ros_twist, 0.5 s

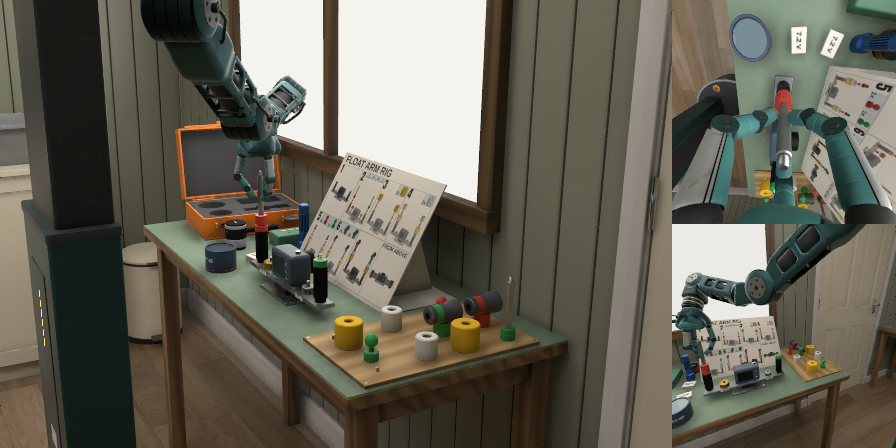R 387 413 192, 1 0 -100, 91 -41 1, 16, tips 0 -20 153, 13 7 153, -13 8 153. Base. Camera -345 -1297 635, 46 85 -27, 88 -48 0

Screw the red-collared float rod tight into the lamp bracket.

twist: {linear: {x: 0.000, y: 0.000, z: 0.001}, angular: {x: -0.01, y: 0.00, z: -1.86}}
gripper: {position: 0.000}
thumb: {thumb_x: 0.000, thumb_y: 0.038, thumb_z: -0.016}
index: {index_x: -0.039, index_y: -0.022, index_z: -0.028}
middle: {middle_x: 0.037, middle_y: -0.022, middle_z: -0.028}
cmd_vel: {linear: {x: 0.000, y: 0.000}, angular: {z: 0.000}}
